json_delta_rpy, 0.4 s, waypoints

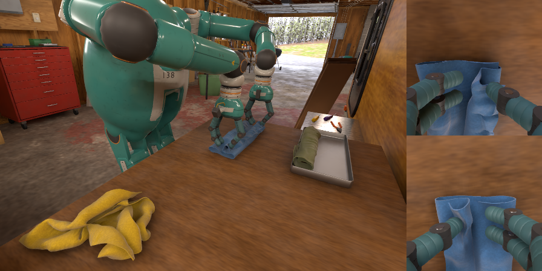R 395 -70 838, -1 0 -100, -100 1 1, 23, tips 0 -21 146, 12 19 146, -12 19 147. L 412 178 838, 0 0 -100, 100 -1 0, 24, tips 0 21 145, 12 -20 147, -12 -20 147. Base. Camera 653 -637 1138, -47 78 -41, 85 53 3

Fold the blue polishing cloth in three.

{"right": {"position": {"x": -32.8, "y": 0.6, "z": 59.1}, "grip": 0.20, "thumb": {"thumb_x": 0.0, "thumb_y": -1.4, "thumb_z": 0.0}, "index": {"index_x": 0.0, "index_y": 1.5, "index_z": 0.0}, "middle": {"middle_x": 0.0, "middle_y": 1.4, "middle_z": 0.0}}, "left": {"position": {"x": -32.8, "y": 0.6, "z": 59.3}, "grip": 0.21, "thumb": {"thumb_x": 0.0, "thumb_y": 1.3, "thumb_z": 0.0}, "index": {"index_x": 0.0, "index_y": -1.6, "index_z": 0.0}, "middle": {"middle_x": 0.0, "middle_y": -1.6, "middle_z": 0.0}}}
